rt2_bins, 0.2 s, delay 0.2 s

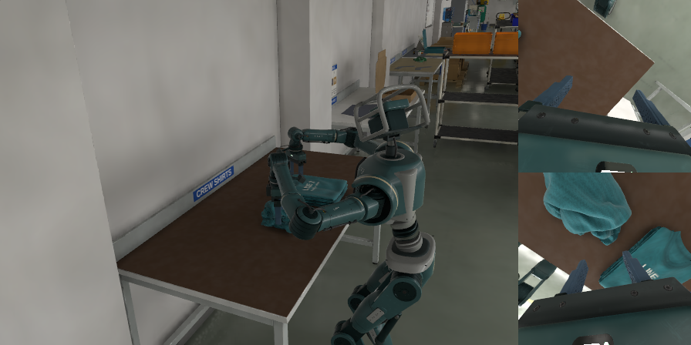R 514 -238 1017, 1 0 -100, 84 -54 1, 64. L 368 293 1083, 0 0 -100, -34 94 0, 110. Base. Camera -243 1630 1829, 43 -83 -37, -90 -44 -5

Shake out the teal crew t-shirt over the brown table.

0 128 128 104 128 128 128 107 128 128 128 128 128 128 0 128 128 128
